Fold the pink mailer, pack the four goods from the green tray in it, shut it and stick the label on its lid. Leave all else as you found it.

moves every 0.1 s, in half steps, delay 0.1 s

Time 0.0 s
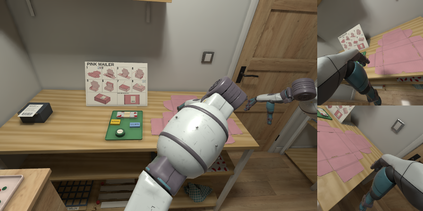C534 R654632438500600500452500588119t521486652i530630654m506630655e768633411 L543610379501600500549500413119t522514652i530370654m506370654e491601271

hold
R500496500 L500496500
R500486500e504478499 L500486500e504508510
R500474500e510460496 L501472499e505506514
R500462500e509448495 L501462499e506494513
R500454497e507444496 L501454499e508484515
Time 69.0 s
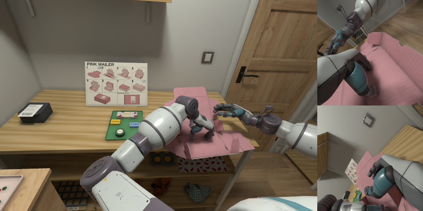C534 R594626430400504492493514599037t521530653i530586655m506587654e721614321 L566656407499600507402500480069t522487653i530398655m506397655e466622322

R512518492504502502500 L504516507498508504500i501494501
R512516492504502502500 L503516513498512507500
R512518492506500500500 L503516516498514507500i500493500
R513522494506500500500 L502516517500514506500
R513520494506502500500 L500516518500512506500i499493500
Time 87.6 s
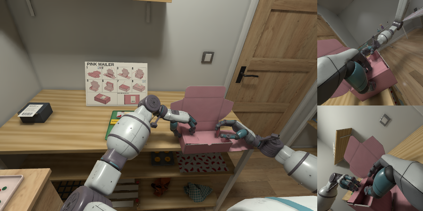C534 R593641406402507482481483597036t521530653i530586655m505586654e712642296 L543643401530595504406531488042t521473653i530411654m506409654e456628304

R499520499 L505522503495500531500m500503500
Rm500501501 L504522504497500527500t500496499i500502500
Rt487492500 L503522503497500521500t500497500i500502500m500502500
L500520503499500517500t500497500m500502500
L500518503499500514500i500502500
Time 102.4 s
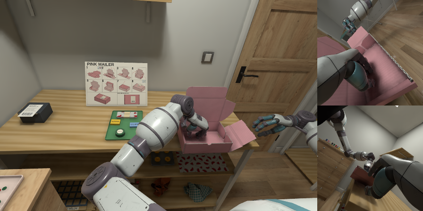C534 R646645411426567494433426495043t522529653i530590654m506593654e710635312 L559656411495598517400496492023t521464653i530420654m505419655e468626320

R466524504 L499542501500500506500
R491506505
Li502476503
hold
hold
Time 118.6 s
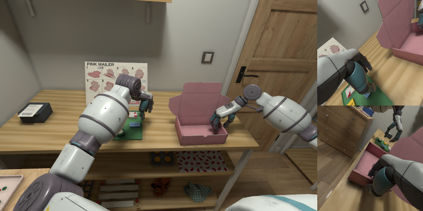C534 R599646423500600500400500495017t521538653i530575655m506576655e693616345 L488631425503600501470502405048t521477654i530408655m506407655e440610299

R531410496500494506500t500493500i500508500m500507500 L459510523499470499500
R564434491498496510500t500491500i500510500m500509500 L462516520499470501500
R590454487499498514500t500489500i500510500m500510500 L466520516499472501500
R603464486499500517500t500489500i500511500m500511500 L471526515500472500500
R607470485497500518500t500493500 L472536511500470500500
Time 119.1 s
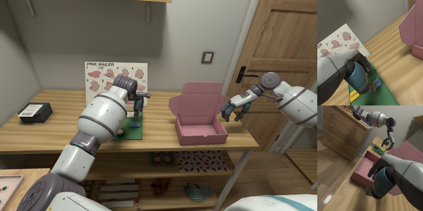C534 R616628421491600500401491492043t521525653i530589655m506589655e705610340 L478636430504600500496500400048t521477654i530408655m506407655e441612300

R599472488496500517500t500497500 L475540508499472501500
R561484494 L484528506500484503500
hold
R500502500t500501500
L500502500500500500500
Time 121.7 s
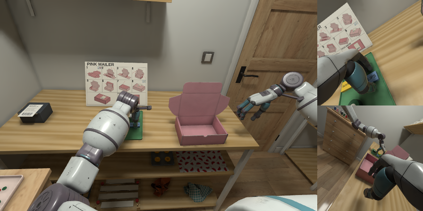C534 R629624419483599499402483493050t521523653i530593655m506593655e713610334 L475655431503600500510500401048t521477654i530408655m506407655e444619296

hold
hold
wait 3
L499500501
hold
hold
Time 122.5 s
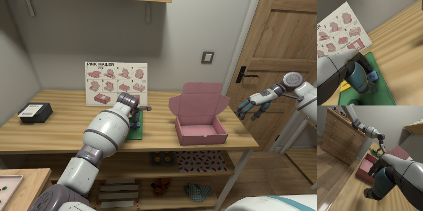C534 R629624419483599499402483493050t521523653i530593655m506593655e713610334 L474656431503600501510500401048t521477654i530408655m506407655e444619296

hold
L500492500
L500486500t500496500i500503500m500503500
L500488500t500492500i500506500m500506500
Li500506500
Lt500494500i500506500m500506500
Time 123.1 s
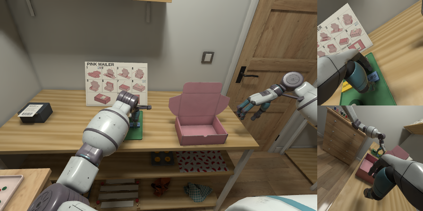C534 R629624419483599499402483493050t521523653i530593655m506593655e713610334 L475654431503600501510500401037t521470654i530413655m506412655e444618296

Lt500495500i500506500m500506500
Lt500495500i500506500m500506500
Lt500495500i500506500m500506500
Lt500495500i500506500m500506500
Lt500495500i500506500m500501500
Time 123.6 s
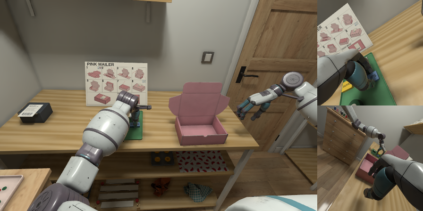C534 R629624419483599499402483493050t521523653i530593655m506593655e713610334 L474654431503600501510500401022t521463654i530422655m506421655e444618296

Lt500494499i500507499m500500499
Lt500494499i500507499
Lt500494500i500506500
Lt500499500i500501500m500501500
Lt501495498i500504498m500502499
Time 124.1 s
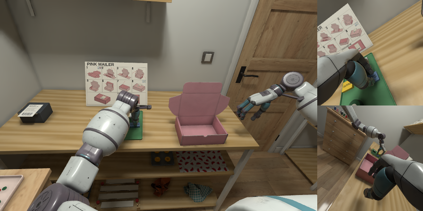C534 R629624419483599499402483493050t521523653i530593655m506593655e713610334 L475653431503600501510500401014t521459654i530427656m506421654e444618296

Lt501490496i500506497m500503499
Lt501489496i499508497m500503499
hold
hold
L500498500
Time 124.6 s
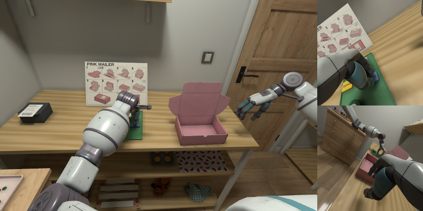C534 R629624419483599499402483493050t521523653i530593655m506593655e713610334 L475653431503600501510500401014t520459653i530427655m506422654e444618296

L497480500
L497460500
L497452500
L500458500
L500474500
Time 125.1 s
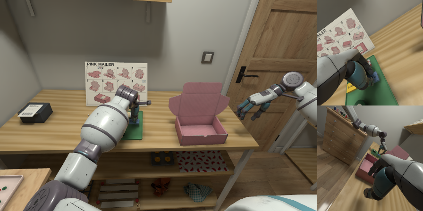C534 R629624419483599499402483493050t521523653i530593655m506593655e713610334 L474645431503600501510500401014t520459653i529427655m506421654e442615298

hold
hold
hold
L500516500
L500534500
L500544500
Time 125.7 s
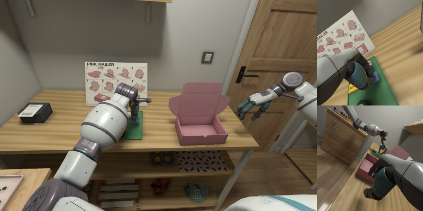C534 R629624419483599499402483493050t521523653i530593655m506593655e713610334 L474646431503600500510500401014t520459653i529427655m506421654e443616297

L500540500i500507498
L501526499t502496499i500500499m500499500
L500510500t502509500i500489500m500491500
Lt501518501i500482500m500486500
Lt500519501i500482500
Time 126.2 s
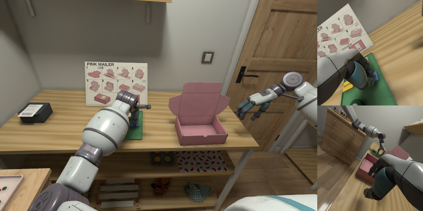C534 R629624419483599499402483493050t521523653i530593655m506593655e713610334 L474653431503600501510500401022t521462653i530422654m506416654e444618296

Lm500493500
hold
hold
hold
hold
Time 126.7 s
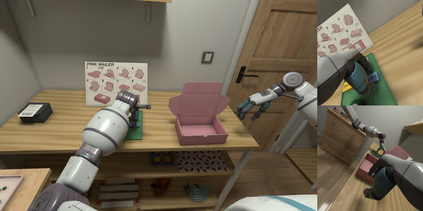C534 R629624419483599499402483493050t521523653i530593655m506593655e713610334 L474653431503600501510500401050t521477653i530407654m506407654e444618296

L501502499
L501510499499504501500
L501518499500506503500
L501522499500508503500
L501522499500508503500
L501514499
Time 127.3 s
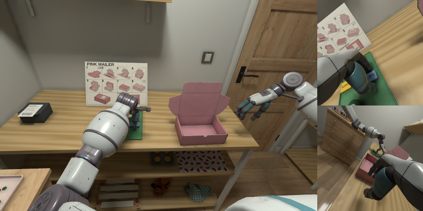C534 R629624419483599499402483493050t521523653i530593655m506593655e713610334 L474656431501600500505500400050t521477653i530407654m506407654e444619296

L501514499500502503500
hold
hold
L497506500i501500501
L497500500t501498500m500501500
Lt500494500i500504500m500505500
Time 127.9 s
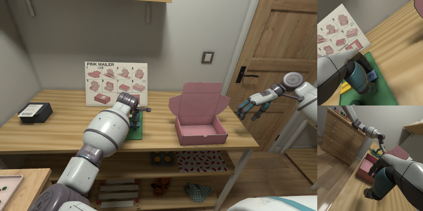C534 R629624419483599499402483493050t521523653i530593655m506593655e713610334 L474656431500600500504500400050t521477653i530407655m506407654e444619296

L500500500i500505500
Li500506500m500505500
Lt500496500i500505500m500505500
L500500500t500496500i500505500
Lt500496500i500506500m500505500
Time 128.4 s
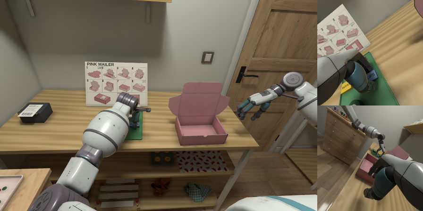C534 R629624419483599499402483493050t521523653i530593655m506593655e713610334 L474656431500600500504500400036t521470653i530414655m506414654e444619296

Lt500496500i500505500m500505500
Lt500501500i500500499m500501500
Lt500495499i500503499
Lt501490498i500505499m500501499
Lt501487497i499508499m500503499
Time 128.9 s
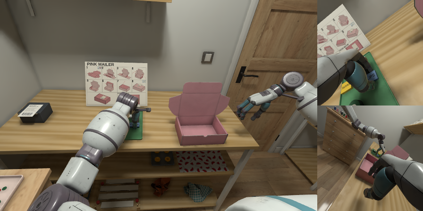C534 R629624419483599499402483493050t521523653i530593655m506593655e713610334 L474656431500600500504500400031t521469653i530417655m506416654e444619296

hold
Lt501488498i500509498m500504499
L500498500
L500480500
L500460500t501488497
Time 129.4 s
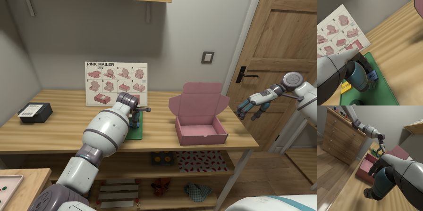C534 R629624419483599499402483493050t521523653i530593655m506593655e713610334 L474654430500600500504500400030t521468653i530418655m506417654e443618296

L500450500e491478508
L500458500e491480508
L500476500
L500492500
hold
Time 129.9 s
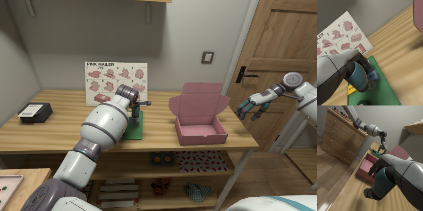C534 R629624419483599499402483493050t521523653i530593655m506593655e713610334 L474646430500600500504500400030t521468653i530418655m506417654e442615298

hold
L509470498500516500500
L520442496500530500500
L532442488500538500500
L544466477500538500500
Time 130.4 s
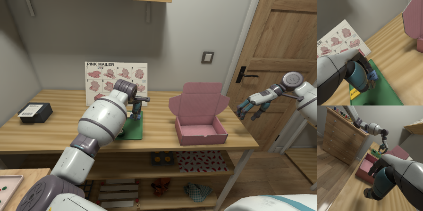C534 R629624419483599499402483493050t521523653i530593655m506593655e713610334 L478637429499600500486500401030t521468653i530418655m506417654e440611299

L551482471500538500500
L554488468501538501500
L556490467501538501500
L557490465500538500500
L556492467499538501500
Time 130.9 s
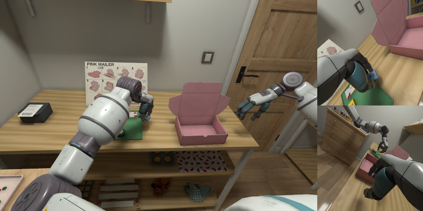C534 R629624419483599499402483493050t521523653i530593655m506593655e713610334 L493633421498600502453501412030t521468653i530418655m506417654e439610298

L556492467499538501500
L556492467500538500500
L557490465500538500500
L560492468500538500500
L567492473501538501500
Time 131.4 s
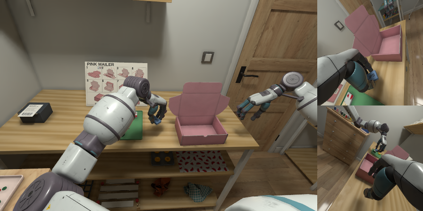C534 R629624419483599499402483493050t521523653i530593655m506593655e713610334 L508631413497600504426501433030t521468653i530418655m506417654e441610300

L582494481501538501500
L594494492501536501500
L604496506501530501500
L607498518501524501500
L608500522503522500500
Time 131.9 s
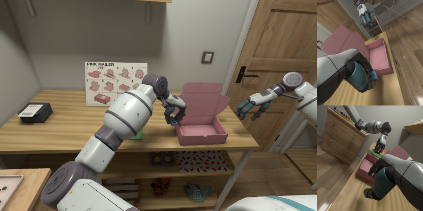C534 R629624419483599499402483493050t521523653i530593655m506593655e713610334 L533629412497600507409500458030t521468653i530418655m506417654e452614314

L608500522503522500500
L608498522503524500500e567500564
L608500522503524500500
L606498521504522502500
L604504521504522502500
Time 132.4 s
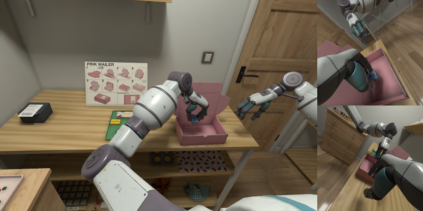C534 R629624419483599499402483493050t521523653i530593655m506593655e713609334 L561630419498600509402500478030t521468653i530418655m506417654e471614331

L588518524504518499500
L567540524503514500500
L535562525
L508576525501502499500
L495576518501500499500
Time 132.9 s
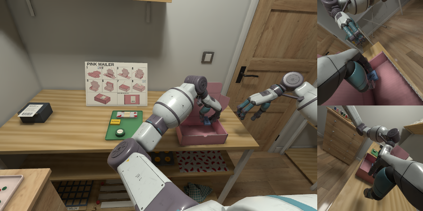C534 R629624419483599499402483493050t521523653i530593655m506593655e713609334 L576642426499599511401500489030t521468653i530418655m506417654e484618337

L495568510
L500556506
L500550500t502491498i499506498
L500528500t501497500i500502500m500501500
Lt500501500i500499500m500499500
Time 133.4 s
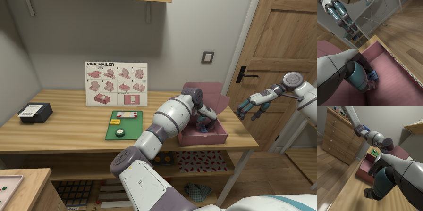C534 R629624419483599499402483493050t521523653i530593655m506593655e713610334 L576656427499599512401500489030t522468653i530418655m506417654e485623334

hold
Li500499500m500499500
Lt500501500i500499500m500499500
Lt500503500i500497500m500497500
Lt500506500i500493500m500494500
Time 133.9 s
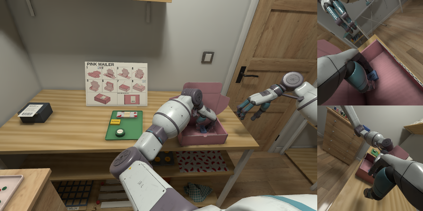C534 R629624419483599499402483493050t521523653i530593655m506593655e713610334 L575656427499599512401500489035t521470653i530415655m506415655e485623334

Lt500504500i500494500m500496500
Li500497500
hold
hold
Lt500499500
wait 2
L500454494
L499408490
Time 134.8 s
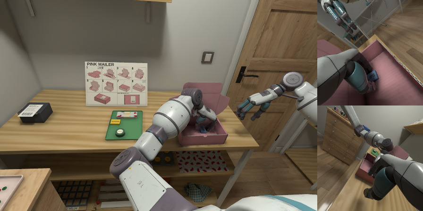C534 R629624419483599499402483493050t521523653i530593655m506593655e713610334 L575653427499599512401500489043t521474653i530410655m506411655e485622335

L497386481
L488400471500496500500t500501500m500499500e471462510
L454430472497488500500t500505500i499496500m500495500
L417462475496480498500t500508500i499493500m500492500
L394490477495474497500t500510500i500491500m500491500
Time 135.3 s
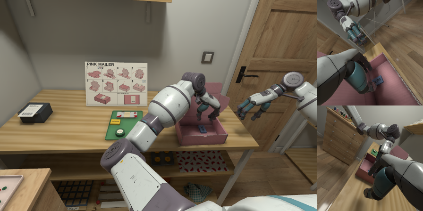C534 R629624419483598499402483493050t521523653i530593655m506593655e713609334 L567631420498599511402500481051t521478653i530406655m506406655e474615333

L388496476496472498500t500507500
L389498478496472498500
L392498478496472498500
L392500478496474498500
L391500479496474498500
